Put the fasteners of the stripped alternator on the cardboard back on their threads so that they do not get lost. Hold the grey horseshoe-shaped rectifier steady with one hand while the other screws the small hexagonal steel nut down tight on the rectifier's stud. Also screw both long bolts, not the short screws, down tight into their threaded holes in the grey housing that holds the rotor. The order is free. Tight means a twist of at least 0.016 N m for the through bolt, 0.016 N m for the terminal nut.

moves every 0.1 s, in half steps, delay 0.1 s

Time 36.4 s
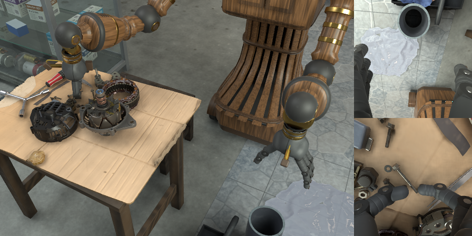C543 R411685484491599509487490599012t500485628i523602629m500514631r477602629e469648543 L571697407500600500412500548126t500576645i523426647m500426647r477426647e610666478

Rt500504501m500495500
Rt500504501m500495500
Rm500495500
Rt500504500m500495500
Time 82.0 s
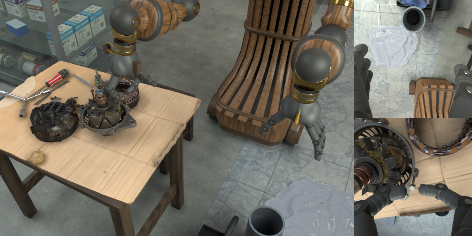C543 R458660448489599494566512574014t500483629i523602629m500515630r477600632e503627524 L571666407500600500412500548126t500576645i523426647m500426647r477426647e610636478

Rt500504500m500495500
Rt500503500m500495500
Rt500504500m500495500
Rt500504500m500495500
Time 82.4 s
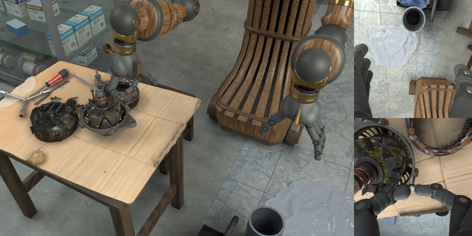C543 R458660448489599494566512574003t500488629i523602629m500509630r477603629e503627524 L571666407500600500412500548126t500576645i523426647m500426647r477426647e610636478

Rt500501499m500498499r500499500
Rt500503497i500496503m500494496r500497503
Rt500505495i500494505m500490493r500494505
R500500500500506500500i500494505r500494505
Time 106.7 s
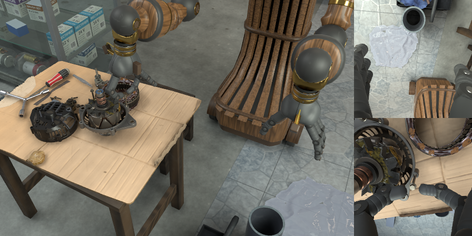C543 R458660448489599494566512574016t500482629i523598633m500516631r477601631e503627523 L571666407500600500412500548126t500576645i523426647m500426647r477426647e610636478

Rt500505500
Rt500504500m500494500
R500500500t500504500m500494500
Rt500504499m500494499
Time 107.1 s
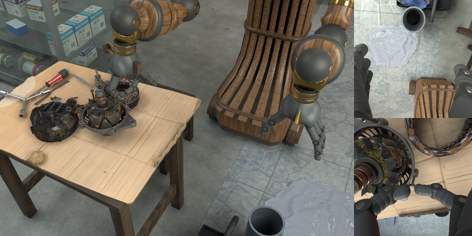C543 R458660448489599494566512574003t500488629i523598633m500509631r477600631e503627523 L571666407500600500412500548126t500576645i523426647m500426647r477426647e610636478

R500500500499508497500t500500499m500498499
R500500500495542497500t500502497i500503497m500495496r500501499
R500500500491578495500t500505496i500499500m500491494r500498502
R501500498490594494500t500506496i500497503m500489493r500495504
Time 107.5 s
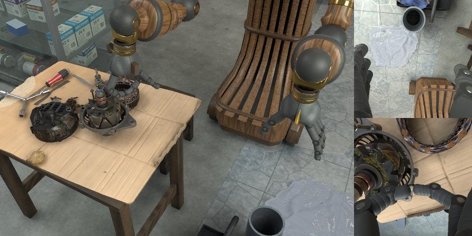C543 R458660448489599494581512557002t500488629i523597634m500507631r477600632e503627523 L571667407500600500412500548126t500576645i523426647m500426647r477426647e610636478

R501498498490598494500i500496503r500493505
R498498499489598495500t500507496i500496503r500493505
R498500499489598495500i500496503r500493505
R500500500490598494500i500496503r500493504
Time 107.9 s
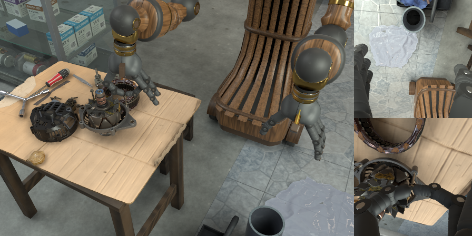C543 R458660448489599494598510485002t500488629i523592638m500507631r477592638e503627523 L571666407500600500412500548126t500576645i523426647m500426647r477426647e610636478

R498500499490598494500
R498500499490598494500r500496502
R500500500490598494500r500494503
R500500500491592495500
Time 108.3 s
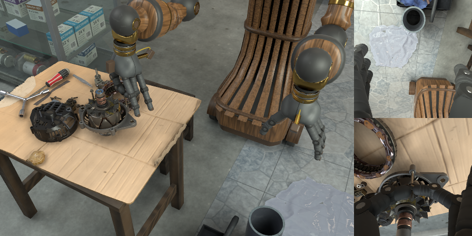C543 R458660447489599494561502421002t500488629i523589640m500507631r477585642e503627523 L571666407500600500412500548126t500576645i523426647m500426647r477426647e610636478

R500500500495556497500
R500500500t500505497m500492495r500498501
R500500500498502499500t500502499m500497498r500501500
Rt500499500m500501500r500502499
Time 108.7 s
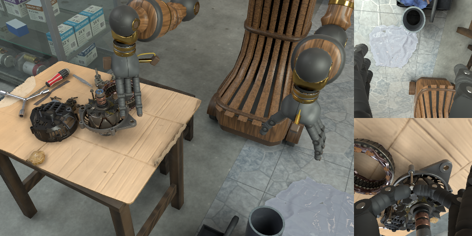C543 R458660447490599495531498405002t500488629i523589640m500507631r477580644e503626523 L571666407500600500412500548126t500576645i523426647m500426647r477426647e610636478

Rt500497500m500502500
Rt500496500m500504500
Rt500495500m500505500
Rt500496500i500507495m500507500r500510494
Ri500509493r500513492
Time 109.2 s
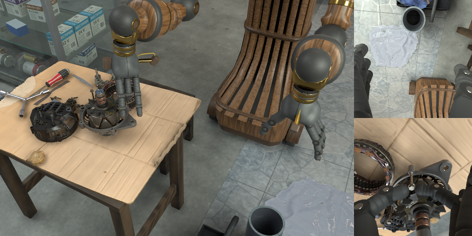C543 R458660447490599494531498405009t500485629i523589640m500511631r477582643e503627523 L571667407500600500412500548126t500576645i523426647m500426647r477426647e610636478

Rt500499500i500507495r500513491
Ri500504497r500511492
R500498500502494501500i500504497r500508494
R500498500505458503500i500504496r500505496
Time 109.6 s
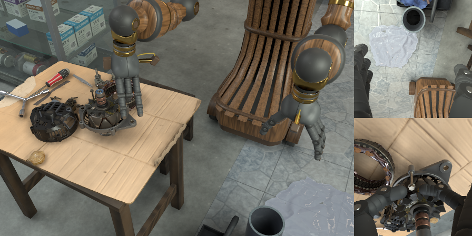C543 R458660447490599494531498405016t500482629i523596635m500516631r477597634e503627523 L571666407500600500412500548126t500576645i523426647m500426647r477426647e610636478

R502500501509420505500i500504496m500500499r500502498
R501500503509406505500
R502498501510402506500i500506495r500501499
R500498500510402506500r500503497
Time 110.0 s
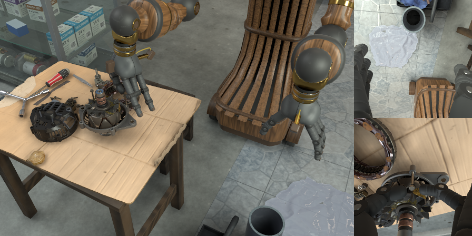C543 R458660447489599494573504432016t500482629i523597634m500516630r477601631e503627523 L571667407500600500412500548126t500576645i523426647m500426647r477426647e610636478

R502500501511402505500i500506495
R501500503511402505500i500502498r500503497
R499500502510402506500
R499500502510402506500i500501499
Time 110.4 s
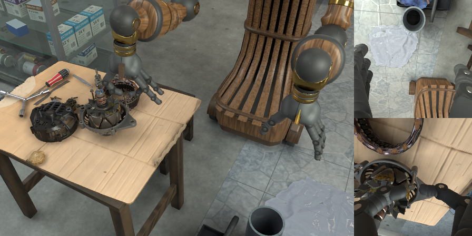C543 R458660448490599494599510501016t500482629i523602630m500516630r477601631e503627523 L571666407500600500412500548126t500576645i523426647m500426647r477426647e610636478

R500498500510402506500
R500498500509410505500i500503497
R500500500505444503500
hold
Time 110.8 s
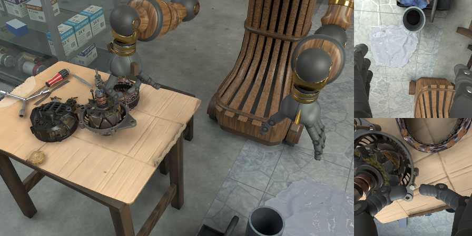C543 R458660448489599494572512568016t500482629i523601631m500516630r477601631e503627523 L571666407500600500412500548126t500576645i523426647m500426647r477426647e610636478

hold
hold
R502498501502500501500
Rt500504500i500502498m500496500r500502498
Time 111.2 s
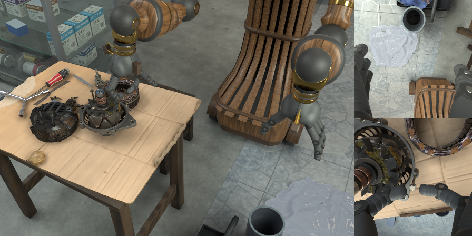C543 R458660448489599494566512574016t500482629i523600631m500516630r477601631e503627524 L571666407500600500412500548126t500576645i523426647m500426647r477426647e610636478

R500498500t500505500m500495500
hold
Rt500504500m500495500
Rt500504500m500495500
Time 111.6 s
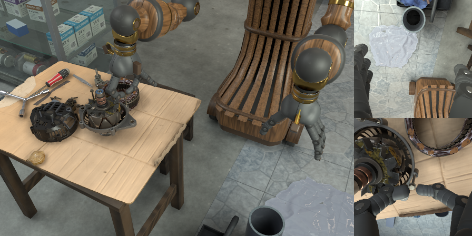C543 R458660448489599495566511574007t500486629i523600632m500512630r477600632e503627523 L571666407500600500412500548126t500576645i523426647m500426647r477426647e610636478

Rm500495500
Rt500504500m500495500
Rt500501499m500498499
Rt500503497i500501499m500494496r500500499
Rt500505495i500497502m500491493r500497503
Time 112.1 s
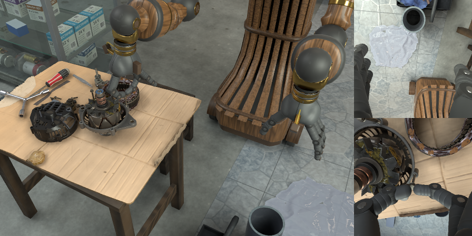C543 R458660448489599495566511574002t500489630i523600632m500508631r477600632e503627523 L571666407500600500412500548126t500576645i523426647m500426647r477426647e610636478

R500500500498508499500i500494505m500490493r500494504
R500500500495542497500t500507496i500494504m500489494r500494504
R500498500491578495500i500496503r500494504
R500498500491594495500i500497502r500493504
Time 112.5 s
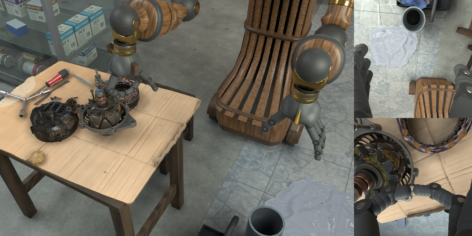C543 R458660448489599494581512557002t500488629i523592638m500508631r477592637e503627523 L571666407500600500412500548126t500576645i523426647m500426647r477426647e610636478

R500500500491598495500i500495503r500493504
R501500498489598495500i500497502m500489493r500493504
R500500500489598495500i500497502r500493504
R498500499489598495500t500508495i500497502r500493503
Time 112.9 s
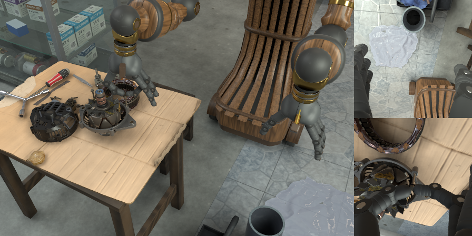C543 R458660448489599495598510486003t500488630i523588640m500508631r477584642e503627523 L571666407500600500412500548126t500576645i523426647m500426647r477426647e610636478

R498500499489598495500i500498501r500495502
R498500499490598494500
R498500499490598494500
R497500501490592494500t500507495i500498501r500499501
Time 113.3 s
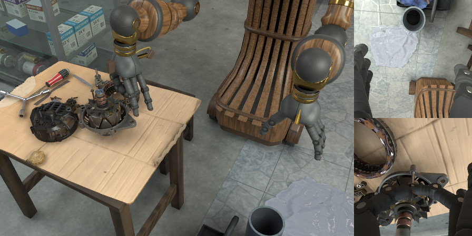C543 R458660447489599495562503421002t500488630i523586642m500509631r477578645e503627523 L571666407500600500412500548126t500576645i523426647m500426647r477426647e610636478

R499502502493556496500
R500502500498520499500t500505497m500491495
Rt500502499i500501500m500497498r500500499
R502500501t500499500m500501500
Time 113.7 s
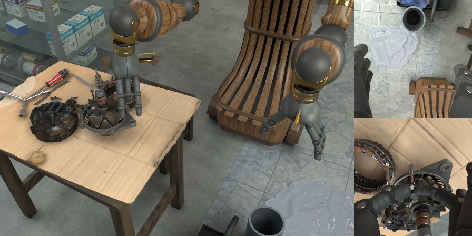C543 R458660447489599495530498405003t500488630i523584643m500509631r477578645e502626523 L571666407500600500412500548126t500576645i523426647m500426647r477426647e610636478

Rt500498500i500501499m500502500r500501499
Rt500496500m500504500
R500500500t500495500m500505500
Rt500495500i500509494m500506500r500510495
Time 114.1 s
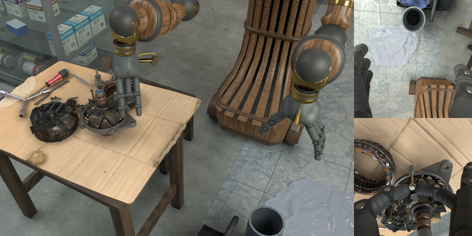C543 R458660447490599495531498405008t500486630i523582644m500511631r477578644e503626523 L571666407500600500412500548126t500576645i523426647m500426647r477426647e610636478

Ri500516489r500518490
Rr500517490
Rt500500499r500511492
R500498500500492500500r500508494
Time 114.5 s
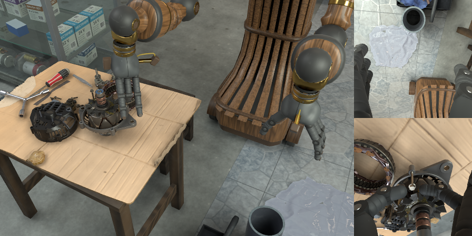C543 R458660447490599495531498405016t500482629i523593637m500516631r477595635e503626523 L571666407500600500412500548126t500576645i523426647m500426647r477426647e610636478

R500498500503458502500r500506495
R502500501509420505500i500504497
R502500501510404506500
R502498501510404506500i500504497r500503497
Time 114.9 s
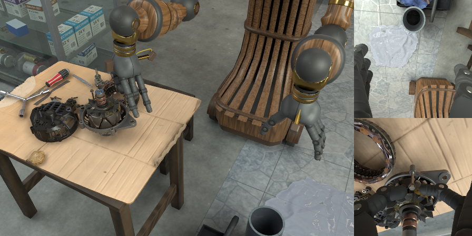C543 R458660447489599495567503426016t500483629i523596635m500516631r477600632e503627523 L571666407500600500412500548126t500576645i523426647m500426647r477426647e610636478

R502498501511404505500i500504496
R502500501511402505500i500504496r500504496
R499500502510402506500
R499500502510402506500r500504496
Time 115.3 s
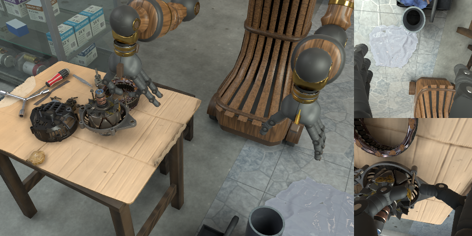C543 R458660448489599495599510492016t500483629i523597634m500516631r477600632e503627523 L571666407500600500412500548126t500576645i523426647m500426647r477426647e610636478

R500498500511402505500r500504496
R500498500511402505500i500504497
R499500502509408505500
R499500502505444503500
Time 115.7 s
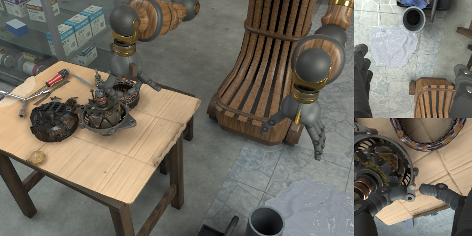C543 R458660448489599495577512562016t500483629i523598633m500516631r477599632e503627523 L571667407500600500412500548126t500576645i523426647m500426647r477426647e610636478

Ri500504496
hold
R502500501500500500500i500504497
Ri500503498
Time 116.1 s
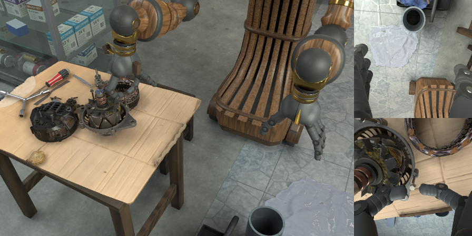C543 R458660448489599495566511574016t500483629i523599632m500516631r477599632e503627523 L571667407500600500412500548126t500576645i523426647m500426647r477426647e610636478

R500498500i500503497
Ri500501499
Rt500504500m500495499r500503497
R500500500t500505500m500494499
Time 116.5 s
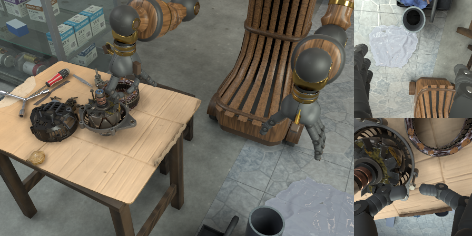C543 R458660448489599495566511574016t500483629i523601631m500516631r477599632e503627523 L571666407500600500412500548126t500576645i523426647m500426647r477426647e610636478

hold
Rt500504500m500495500
Rt500503500m500495500
Rt500503500m500495500
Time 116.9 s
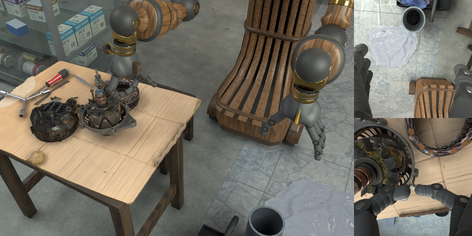C543 R458660448489599495566511574004t500488629i523601631m500510630r477599633e503627523 L571666407500600500412500548126t500576645i523426647m500426647r477426647e610636478

Rt500499500m500499500
Rt500502498i500501499m500496497r500503497
Rt500504497i500498502m500492495r500499500
Rt500506496i500494505m500490494r500496503
R500500500500506500500i500492506r500495504
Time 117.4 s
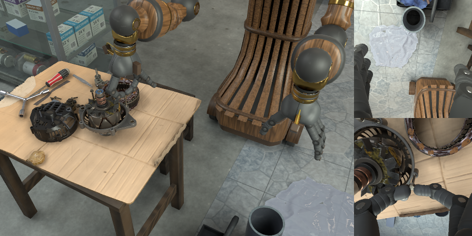C543 R458660448489599495566511574003t500488629i523599632m500508631r477596635e503627523 L571666407500600500412500548126t500576645i523426647m500426647r477426647e610636478

R500500500495540497500t500507496i500492506r500497502
R501498498490578496500i500494504r500498501
R500498500489596495500i500494504m500490494r500498501
R501500498490598494500i500495503r500496503
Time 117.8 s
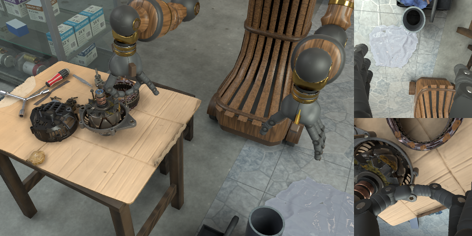C543 R458660448489599494590512541002t500488629i523590639m500508630r477590639e503627523 L571666407500600500412500548126t500576645i523426647m500426647r477426647e610636478

R500500500490598494500i500495503r500494503
R500500500490598494500i500496502r500496502
R498500499490598494500i500496502
R498500499489598495500i500496502r500496502
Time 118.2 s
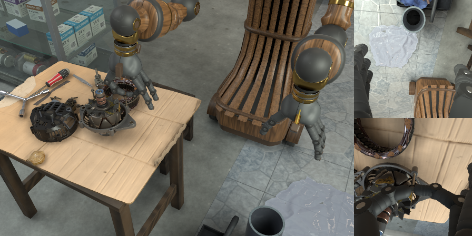C543 R458660447490599494594508467003t500488629i523585642m500508631r477585642e503627523 L571666407500600500412500548126t500576645i523426647m500426647r477426647e610636478

R498498499489598495500
R498500499490598494500i500497501r500496502
R497500501491592495500
R499500502495556497500i500497501r500498501
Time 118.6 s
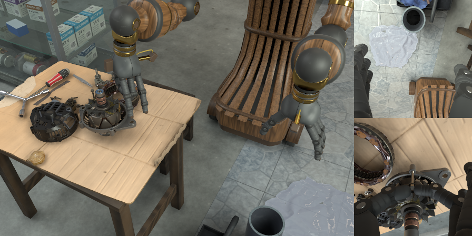C543 R458660447489599495547500411003t500488629i523581644m500509631r477581644e503627523 L571666407500600500412500548126t500576645i523426647m500426647r477426647e610636478

R502500501497518498500t500505497m500492495
Rt500502499i500501500m500497499r500499500
R500500500500500500500t500499500m500501500r500501499
Rt500497500m500502500
Rt500496500m500504500
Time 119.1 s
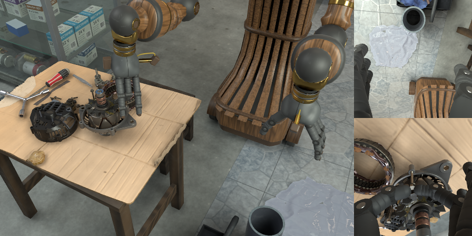C543 R458660447489599494531498405003t500488629i523580644m500509631r477579644e503627523 L571666407500600500412500548126t500576645i523426647m500426647r477426647e610636478

Rt500494500i500504498m500507500r500505498
Rt500496500i500512493r500511494
Ri500516489r500514492
Ri500515490r500513491
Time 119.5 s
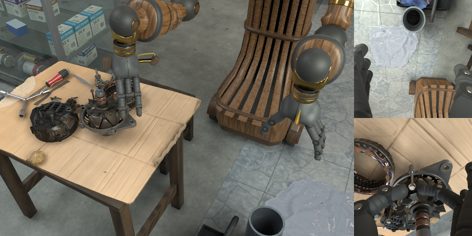C543 R458660447489599495531498405014t500483629i523585642m500515631r477586641e503627523 L571666407500600500412500548126t500576645i523426647m500426647r477426647e610636478

Ri500511492r500510492
R502498501500492500500r500504496
R502500501505458503500i500503497r500506495
R500500500509422505500
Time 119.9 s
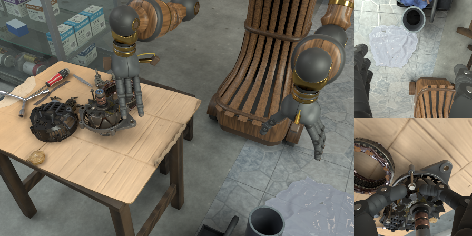C543 R458660447489599494534498406016t500482629i523601630m500516631r477596635e503627523 L571666407500600500412500548126t500576645i523426647m500426647r477426647e610636478

R500498500510406506500i500502498r500507494
R501498503510402506500i500504496r500503497
R501500503511402505500i500504496
R500500500511402505500
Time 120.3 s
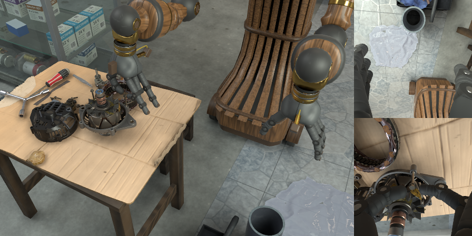C543 R458660447489599494585506447016t500482629i523600631m500516631r477602629e503627523 L571666407500600500412500548126t500576645i523426647m500426647r477426647e610636478

R500500500510402506500
R502498501510402506500
R501498503511402505500
R499498502511402505500
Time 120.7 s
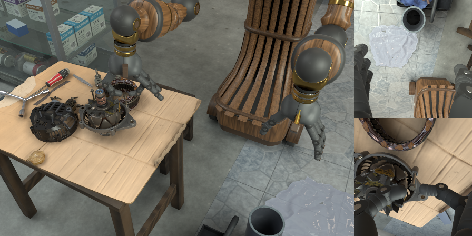C543 R458660448489599494597512521016t500482629i523600632m500516631r477603629e503627523 L571666407500600500412500548126t500576645i523426647m500426647r477426647e610636478

R499500502510410506500
R500500500505444503500
hold
R500498500500498500500
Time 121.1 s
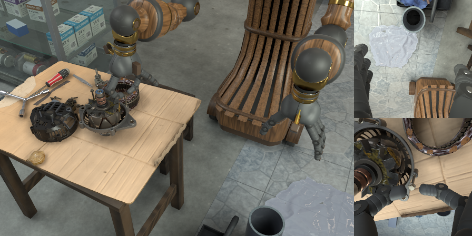C543 R458660448489599494567511574016t500482629i523600632m500516631r477603629e503627523 L571666407500600500412500548126t500576645i523426647m500426647r477426647e610636478

hold
R500500500500504500500t500497500m500503500
R500500500498520499500
R500500500497540498500
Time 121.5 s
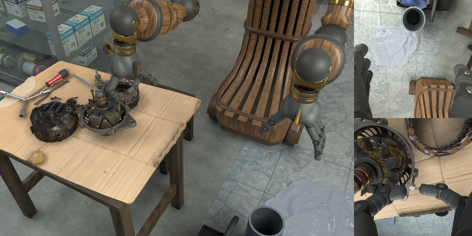C543 R458660448490599495567511574017t500482629i523600632m500517631r477603629e503627523 L571666407500600500412500548126t500576645i523426647m500426647r477426647e610636478

R500500500495558497500
R500500500496572495500
R498500499494578494500
R498500499494578494500
